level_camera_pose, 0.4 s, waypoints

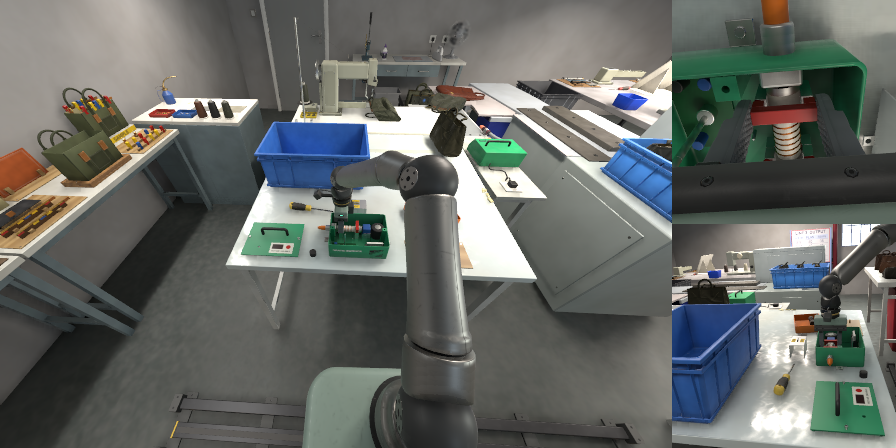R 20 647 615, 0 100 0, 5 0 100, 49. Base. Camera 704, 0 72 69, 100 0 0
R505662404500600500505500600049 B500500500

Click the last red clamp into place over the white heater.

R505662404500600500504500600064
